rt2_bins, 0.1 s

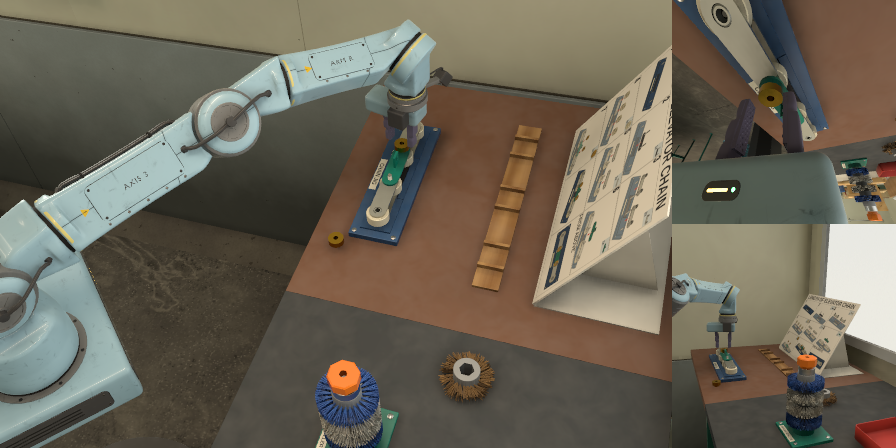R 786 58 82, 0 0 -100, 45 -89 0, 34. Base. Camera 245 -832 1056, 26 61 -75, 87 -49 -10

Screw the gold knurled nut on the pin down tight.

0 128 129 125 128 127 129 133 128 128 128
